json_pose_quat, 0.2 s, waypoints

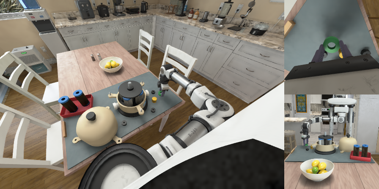R 635 -417 73, 1 -1 -100, -93 35 -1, 49. Base. Head -27 49. Camera 239 -35 653, 58 -30 -75, -45 -89 0
{"arm": {"position": [0.635, -0.417, 0.073], "rotation": [0.001, 0.568, -0.823, 0.006], "gripper": 0.049}, "base": [0.000, 0.000, 0.000], "head": [-0.471, 0.855]}

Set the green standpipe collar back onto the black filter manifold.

{"arm": {"position": [0.644, -0.372, 0.158], "rotation": [-0.002, 0.567, -0.823, 0.005], "gripper": 0.043}, "head": [-0.469, 0.855]}
